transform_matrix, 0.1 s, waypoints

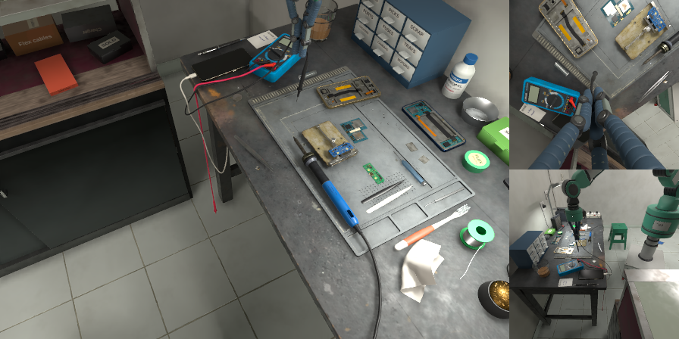R 780 -577 903, 0 1 -100, -92 -39 -1, 5. Camera 107 -440 1395, 58 -3 -81, -5 -100 0
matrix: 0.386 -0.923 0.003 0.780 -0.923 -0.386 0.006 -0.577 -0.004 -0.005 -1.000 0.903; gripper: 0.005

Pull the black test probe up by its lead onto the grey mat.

matrix: 0.386 -0.922 0.003 0.767 -0.922 -0.386 -0.002 -0.549 0.004 -0.002 -1.000 0.897; gripper: 0.000
